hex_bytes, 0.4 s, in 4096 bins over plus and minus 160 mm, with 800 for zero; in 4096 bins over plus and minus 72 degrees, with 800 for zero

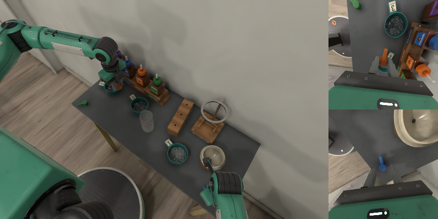R 176 789 88, 0 100 0, 85 0 52, 42. L -213 692 532, 0 100 -1, 62 0 78, 24. Base. Camera 1617, 0 86 51, 100 0 0

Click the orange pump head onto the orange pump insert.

8008008008008008009D877EB3163B7FD80049AE5A800800800
